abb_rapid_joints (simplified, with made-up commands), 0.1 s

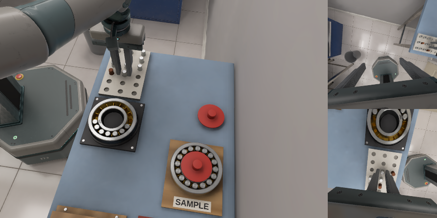R joints 102 63 -115 115 -92 74 -18, 524 -378 35, 0 0 -100, -93 36 0, 22. L joints 109 15 -90 103 -71 91 -93, 520 -14 252, 0 0 -100, 0 -100 0, 128. Torso joints 691. Camera 511 -854 620, 15 48 -87, 97 -23 4
T_ROB_R: MoveAbsJ [101.8,62.8,-115.3,115.0,-91.8,74.3,-17.8], v10, fine, tool0;
T_ROB_R: g_MoveTo 21.8;
T_ROB_L: MoveAbsJ [109.1,15.5,-89.6,102.5,-71.0,91.3,-92.6], v10, fine, tool0;
T_ROB_L: g_MoveTo 128.0;
Set_torso [691.4];

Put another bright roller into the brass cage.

T_ROB_R: MoveAbsJ [101.7,62.8,-115.3,114.9,-91.7,74.2,-17.9], v10, fine, tool0;
T_ROB_R: g_MoveTo 9.8;
